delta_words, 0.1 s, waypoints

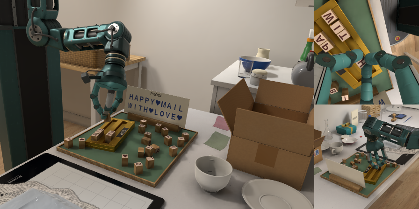R -144 320 761, -22 97 5, -25 -11 96, 9, tips 0 -16 152, 5 3 148, -14 8 152. Base. Camera 399, 3 35 94, 100 -8 0

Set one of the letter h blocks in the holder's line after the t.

R down 1 away 1 tipaway 0 close 9t500506497i500500500m509495496 B500500500
